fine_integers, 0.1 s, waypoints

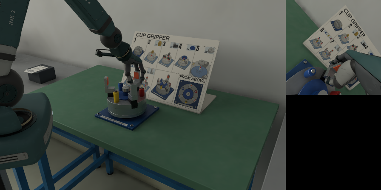R 472 266 114, 8 -8 -99, 77 64 1, 30, tips 15 22 124, 24 66 125, 6 67 124. Base. Camera 282 -649 505, 21 88 -43, 97 -24 -3
47189,26643,11412,12837,27525,-564,2963,1496,2204,12405,2416,6638,12465,604,6698,12403,0,0,0

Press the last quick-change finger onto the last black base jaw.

46946,26498,12012,12793,27579,-557,1516,1999,5888,11048,2121,4820,11863,538,5333,11881,4,1,0
